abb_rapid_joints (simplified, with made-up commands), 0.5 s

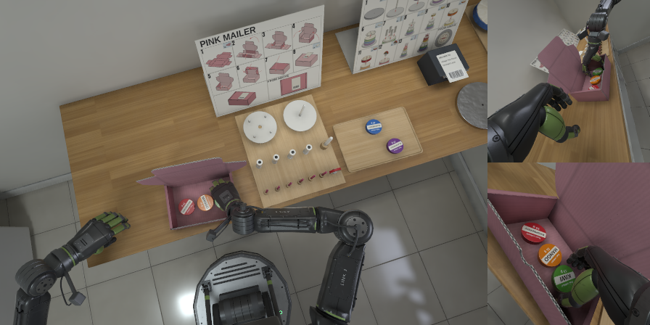R joints 94 35 -95 112 59 -66 63, 488 -45 22, 0 1 -100, 92 39 1, 69, tips 15 5 125, 21 89 125, 4 89 126, -12 89 122, -27 90 109. L joints 68 74 -43 108 113 -68 -23, 444 265 164, 14 -22 -97, -53 80 -26, 44, tips 15 -17 125, 21 -77 125, 4 -77 125, -12 -77 122, -28 -79 109. Torso joints 322. Base. Camera 369 -97 1050, 22 -5 -97, -22 -98 0
T_ROB_R: MoveAbsJ [93.8,34.6,-95.1,112.3,59.0,-66.0,63.1], v10, fine, tool0;
T_ROB_R: g_MoveTo 68.5;
T_ROB_R: Set_thumb [14.8,5.3,124.6];
T_ROB_R: Set_index [21.3,88.7,125.4];
T_ROB_R: Set_middle [3.8,89.0,125.8];
T_ROB_R: Set_ring [-12.4,88.9,121.7];
T_ROB_R: Set_little [-27.4,90.3,108.8];
T_ROB_L: MoveAbsJ [68.1,73.9,-42.9,108.2,112.5,-68.3,-23.1], v10, fine, tool0;
T_ROB_L: g_MoveTo 44.5;
T_ROB_L: Set_thumb [14.6,-17.2,124.5];
T_ROB_L: Set_index [21.1,-76.9,125.2];
T_ROB_L: Set_middle [4.1,-76.6,125.1];
T_ROB_L: Set_ring [-12.1,-77.2,121.6];
T_ROB_L: Set_little [-27.8,-79.4,109.2];
Set_torso [321.7];
Set_base [0.0,0.0,0.0];

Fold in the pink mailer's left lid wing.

T_ROB_R: MoveAbsJ [93.6,37.2,-94.9,112.1,59.9,-64.7,60.1], v30, fine, tool0;
T_ROB_R: g_MoveTo 68.4;
T_ROB_R: Set_thumb [14.9,4.6,124.6];
T_ROB_R: Set_index [21.3,88.5,125.4];
T_ROB_R: Set_middle [3.9,89.8,125.8];
T_ROB_R: Set_ring [-12.3,89.1,121.7];
T_ROB_R: Set_little [-27.4,90.3,109.0];
T_ROB_L: MoveAbsJ [68.9,71.8,-43.4,109.8,109.8,-67.6,-19.3], v20, fine, tool0;
T_ROB_L: g_MoveTo 44.8;
T_ROB_L: Set_thumb [14.8,-16.9,124.6];
T_ROB_L: Set_index [21.1,-77.1,125.2];
T_ROB_L: Set_middle [4.0,-75.9,124.6];
T_ROB_L: Set_ring [-12.1,-77.0,121.5];
T_ROB_L: Set_little [-27.8,-79.3,109.2];
Set_base [-4.2,19.3,-0.4];
